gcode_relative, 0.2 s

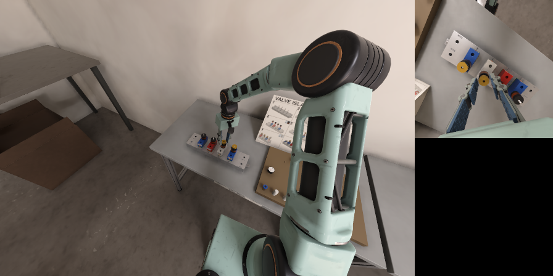R 468 275 99, 0 0 -100, -69 72 0, 34. Base. Head 24 50. Camera -10 166 694, 59 26 -77, 40 -92 0

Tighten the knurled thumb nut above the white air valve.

G91 G1 X0.0 Y0.0 Z0.0 A-0.1 B-0.1 C24.0 S34.3
